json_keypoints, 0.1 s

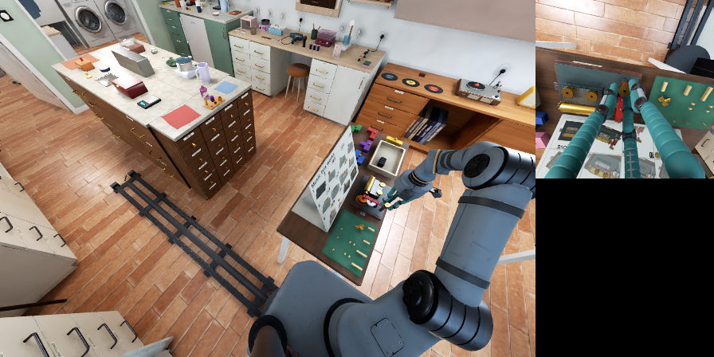R 608 -30 89, 0 -1 -100, -61 -79 1, 25. Base. Camera -1 209 821, 47 32 -82, 57 -82 0
{"arm": {"points": [608.0, -29.7, 208.6, 621.3, -12.6, 88.5, 594.0, -48.3, 88.7]}, "base": [0.0, 0.0, 0.000]}

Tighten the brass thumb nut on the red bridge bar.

{"arm": {"points": [608.6, -28.6, 208.6, 626.3, -20.3, 88.5, 589.6, -37.9, 88.7]}, "base": [-0.1, 0.1, 0.000]}
